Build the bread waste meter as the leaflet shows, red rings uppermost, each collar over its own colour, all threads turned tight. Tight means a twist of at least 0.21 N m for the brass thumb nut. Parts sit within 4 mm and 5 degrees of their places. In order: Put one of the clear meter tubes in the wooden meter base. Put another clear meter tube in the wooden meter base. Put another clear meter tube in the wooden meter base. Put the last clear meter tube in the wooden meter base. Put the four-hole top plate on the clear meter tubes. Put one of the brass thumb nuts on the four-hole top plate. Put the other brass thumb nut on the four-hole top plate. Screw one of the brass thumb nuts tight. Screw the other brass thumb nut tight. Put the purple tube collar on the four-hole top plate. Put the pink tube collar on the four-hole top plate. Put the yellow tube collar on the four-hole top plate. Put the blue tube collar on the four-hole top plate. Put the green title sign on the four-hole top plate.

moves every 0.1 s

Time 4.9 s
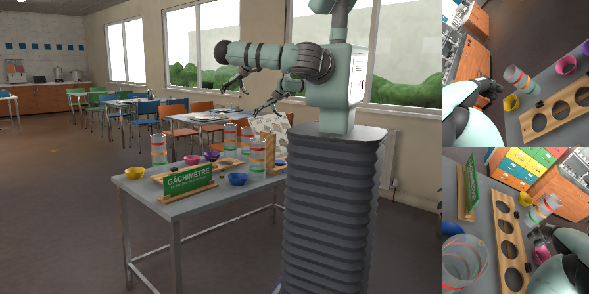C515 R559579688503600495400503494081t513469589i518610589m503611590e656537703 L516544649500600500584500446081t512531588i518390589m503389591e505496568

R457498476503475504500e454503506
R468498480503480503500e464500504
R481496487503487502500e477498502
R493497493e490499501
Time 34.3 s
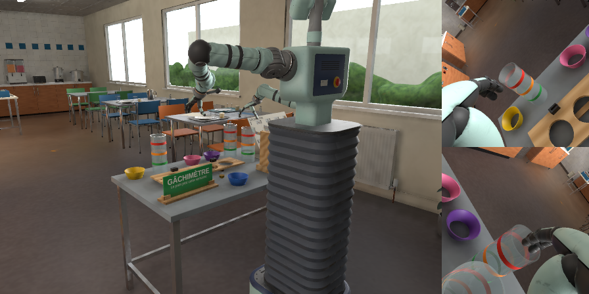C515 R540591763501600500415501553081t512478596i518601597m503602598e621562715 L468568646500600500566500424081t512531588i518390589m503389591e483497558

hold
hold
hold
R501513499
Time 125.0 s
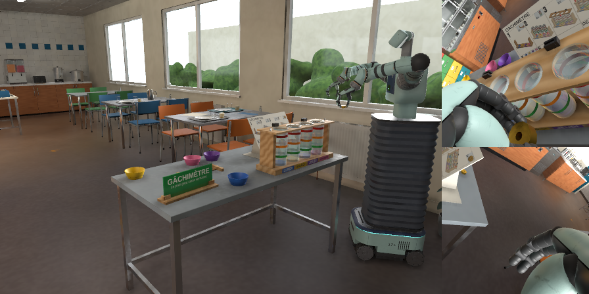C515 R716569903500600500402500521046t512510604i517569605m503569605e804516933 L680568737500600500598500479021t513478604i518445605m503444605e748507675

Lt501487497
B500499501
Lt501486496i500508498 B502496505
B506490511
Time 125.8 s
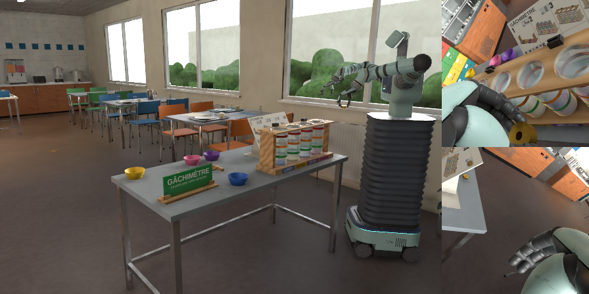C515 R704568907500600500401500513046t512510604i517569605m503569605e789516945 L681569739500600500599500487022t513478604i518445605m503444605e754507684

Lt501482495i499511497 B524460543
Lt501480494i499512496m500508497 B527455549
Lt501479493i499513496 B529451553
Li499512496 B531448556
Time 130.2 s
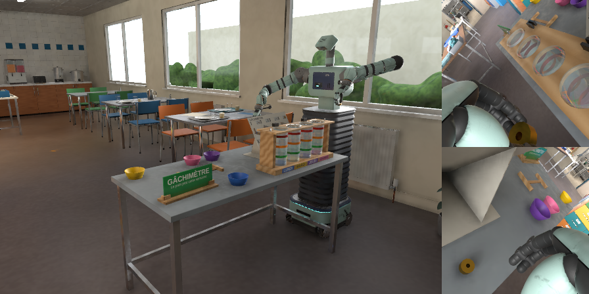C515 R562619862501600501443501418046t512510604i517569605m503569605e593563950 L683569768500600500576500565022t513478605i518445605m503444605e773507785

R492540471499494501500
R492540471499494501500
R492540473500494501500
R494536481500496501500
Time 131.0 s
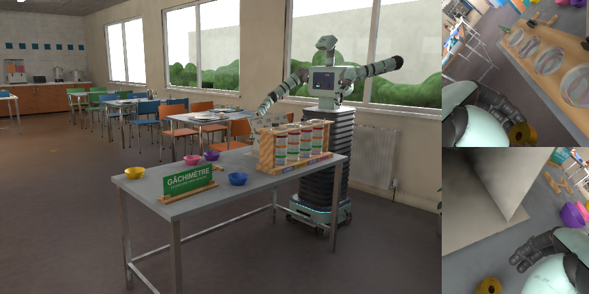C515 R558649845501600500453501412046t512510604i517569605m503569605e601574923 L683569768500600500576500565022t513478605i518445605m503444605e773507785

hold
hold
hold
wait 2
R500498501
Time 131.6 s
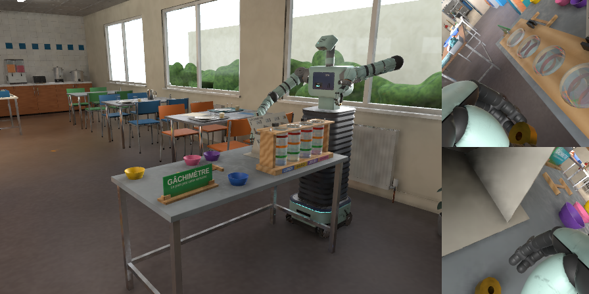C515 R557649845500600500453500412046t512510604i517569605m503569605e601574923 L683569768500600500576500565022t513478605i518445605m503444605e773507785

hold
hold
R500507502
R500516502
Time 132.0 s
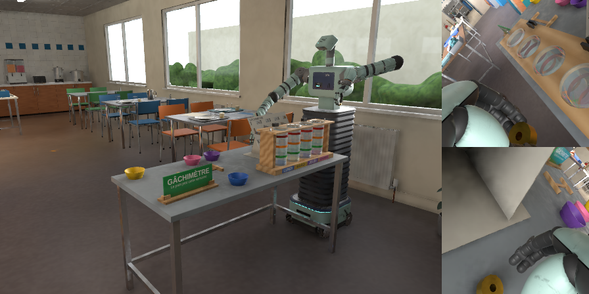C515 R557652845500600500453500412046t512510604i517569605m503569605e601574922 L683569768500600500576500565022t513478605i518445605m503444605e773507785

R501519501
R501517501
R501509502
hold
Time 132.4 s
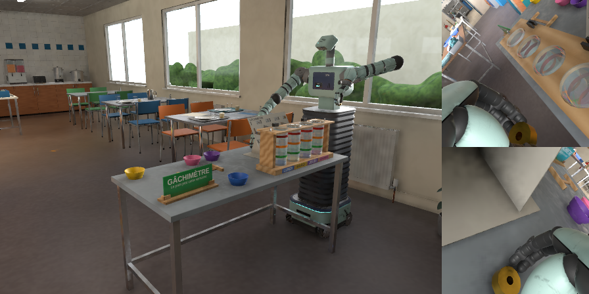C515 R557658845500600500453500412046t512510604i517569605m503569605e606577915 L683569768500600500576500565022t513478605i518445605m503444605e773507785

hold
R500498501
hold
Rt501507500i500494500m500495500
Rt501512500i500489500m500490500
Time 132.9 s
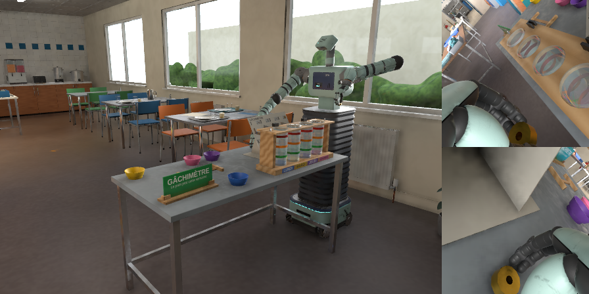C515 R557658845500600500453500412046t512510604i517568605m503569605e606577915 L683569768500600500576500565022t513478605i518445605m503444605e773507785

Rt500512500i500488500m500489500 Lt502488497i499507498m501505498
Rt500504500i500498500m500495501
Rt500507499i500496499m500499500
Rt502519494i500488496m500497498
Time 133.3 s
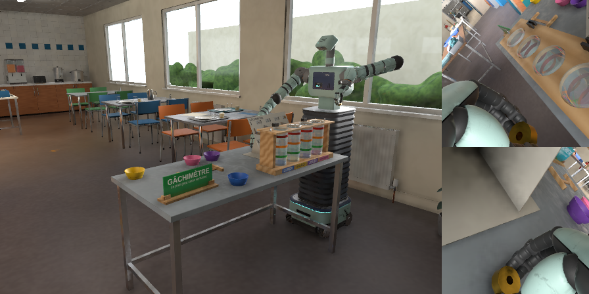C515 R557658845500600500453500412027t513520604i517560605m503559605e606577915 L683569768500600500576500565022t514478605i518445605m503444604e773507785

Rt503530488i500480493m500492496
Rt503529488i499479492 Lt500487496
Rt504529488i499477492m500490497
Ri499476492
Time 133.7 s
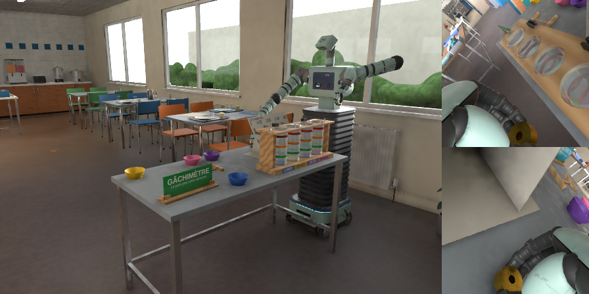C515 R557658845500600500453500412021t512524603i518558605m503558604e606577915 L683569768500600500576500565022t513478605i518445605m503444604e773507785

Rt504526490i499479493m501491498 Lt500486496i499508497m500506498
Rt504525490i497482494m501492498 Lt501484496i499509497
Rt504524491i497483494m501493498 Lt501483495i499510497
Rt504523492i498484495 Lt501482495m501507498
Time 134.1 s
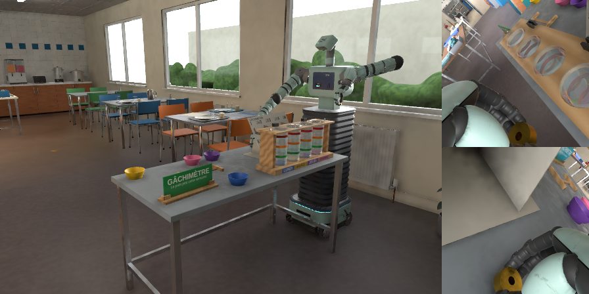C515 R557658845500600500453500412021t512523604i518557605m503557605e606577915 L683569768500600500576500565021t513478604i517445605m503444604e773507785

Rt503517494i499487496m500495498 Li500511497
R501498502t503516495i499488496m500496498
Rm500496499 Lt501483495i500510497
R501498502
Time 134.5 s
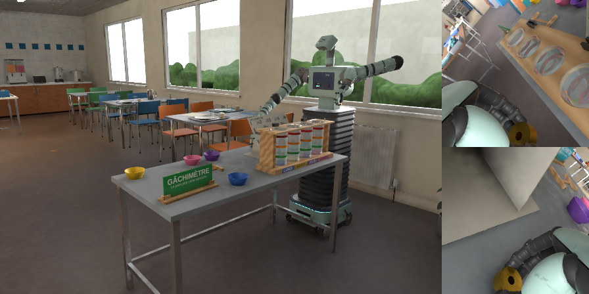C515 R557658845500600500453500412022t513523604i518557605m503557604e606577915 L683569768500600500576500565021t513478604i518445605m504444605e773507785

Lt501485496i499509498m500506498
Rt503518494i499487496
R501495501t503519494i499486496m501495498 Lt500486496i499508498
R501480501
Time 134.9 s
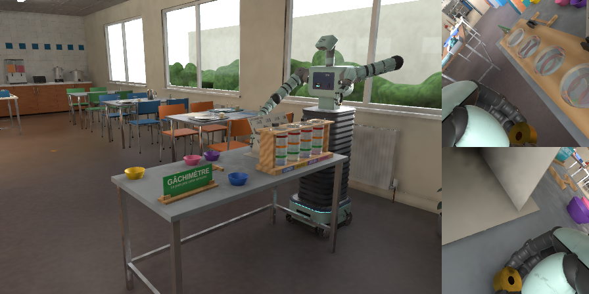C515 R557658845500600500453500412022t513523604i518557605m503557605e605577916 L683569768500600500576500565021t513478604i518445605m503444605e773507785

R501464501t503520494 Lt500487497
R503455503t503523492i499483494m500494498e479482529 Lt500488497i500507498
R506451503t503525490i498481493m500493497 Lm501505498
R510450504t504527489i498480493m500492497
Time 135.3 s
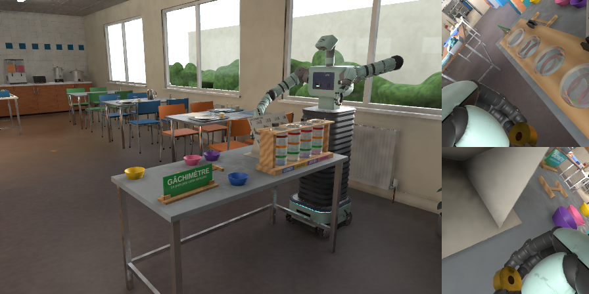C515 R558642845499600500453500412021t513523604i519557605m503557604e597570929 L683569768500600500576500565022t513478605i518445605m503444605e773507785

R513451504m501492497 Lt501488497
R518453505501501499500 Lm500505498
R522454506501502499500t503526490
R526456507
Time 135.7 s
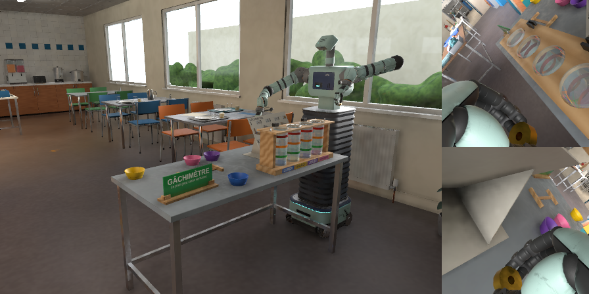C515 R565619847499600500452500413021t514523604i517557605m503557604e592562939 L683569768500600500576500565022t513478605i518445605m504444605e773507785

R529458508500501499500t502525490i500481493
R530460509500502499500t502524491i500482494m500494498
R531462509500502499500
R532461509501502499500t502523491i498483494
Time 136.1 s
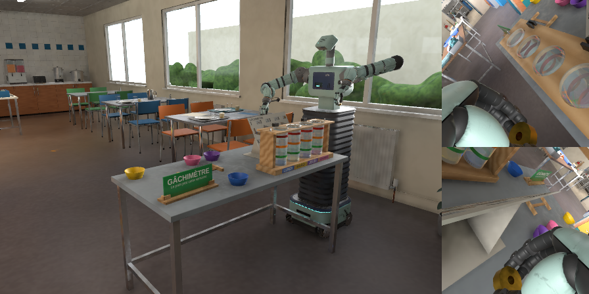C515 R578602851499600500449499414021t513523604i519557605m503557604e589556946 L683569768500600500576500565022t513478605i518445605m504444605e773507785

R532461509501502499500
R532462509501502500500t502522492m501494498
R531463509501502500500
R527468508
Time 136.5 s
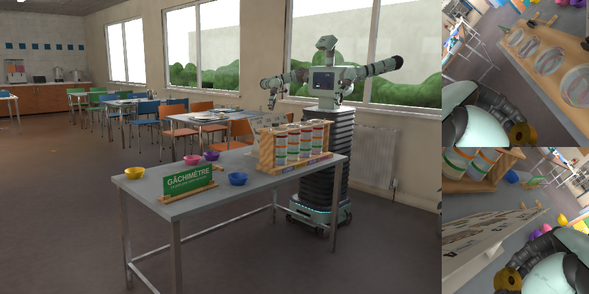C515 R590588855499600500447500416021t513523604i517557605m503557604e587547947 L683569768500600500576500565022t513478605i518445605m504444605e773507785

R521475506500501499500
R511486504
hold
R501498501
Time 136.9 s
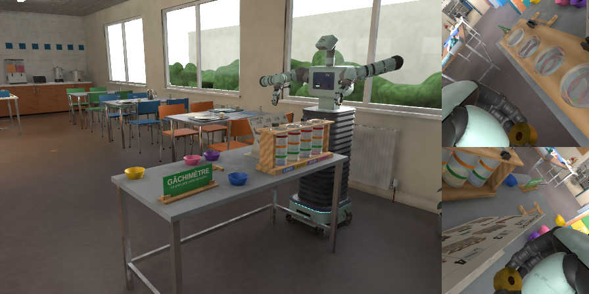C515 R597580857499600500445500416021t513523604i517557605m503557604e586543947 L683569768500600500576500565022t513478605i518445605m504444605e773507785

hold
hold
B498504496
B494510489
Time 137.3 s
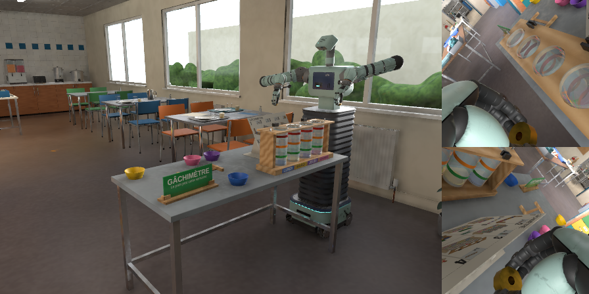C515 R597580857500600500445500416021t513523604i517557605m503557604e587543947 L682569768500600500576500565022t513478605i518445605m504444605e773507785

B491517481
B487524473
B483530466
B480536459
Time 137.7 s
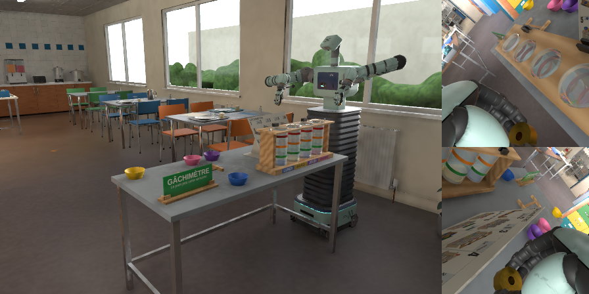C515 R603580861500600500440500420021t513523604i517557605m503557604e602543952 L682568767500600500580500559022t513478605i518445605m504444605e775507776

B478542453
B476548447
B474552443
B472555439
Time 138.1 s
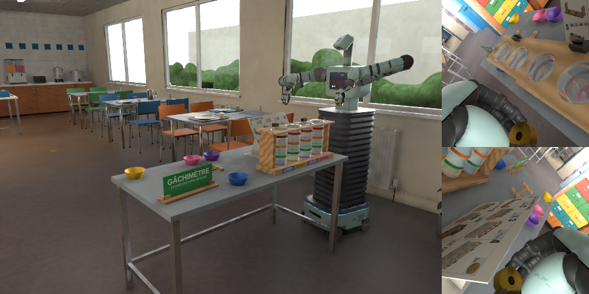C515 R619580868500600500428500430021t513523604i517557605m503557604e633543958 L683568763500600500589500547022t513478605i518445605m504444605e775507756

B470558436
B470561433
B469562432
Lt502487497i499507498 B469561432
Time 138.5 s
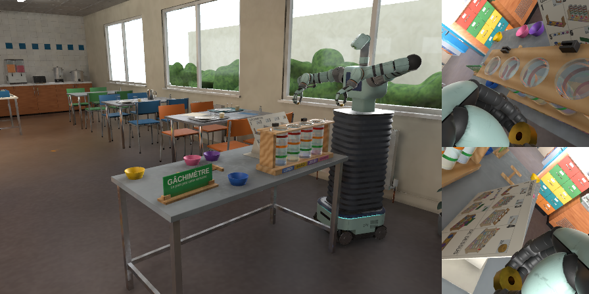C515 R645579873500600500414500448021t513523604i517557605m503557604e674543959 L683568756500600500597500525022t513478605i518445605m504444605e771507732

B470561433
B470560435
B471557437
B473554440
